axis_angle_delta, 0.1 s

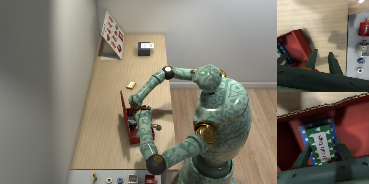R 554 51 27, 0 0 -100, -54 84 0, 68. L 432 246 136, 0 0 -100, 1 100 0, 30. Base. Camera 149 1048 1389, 26 -66 -71, -94 -35 -2

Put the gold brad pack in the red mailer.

right position: -0.1 0.0 1.0
left position: 0.0 0.0 0.0
base: 0.0 0.0 0.0
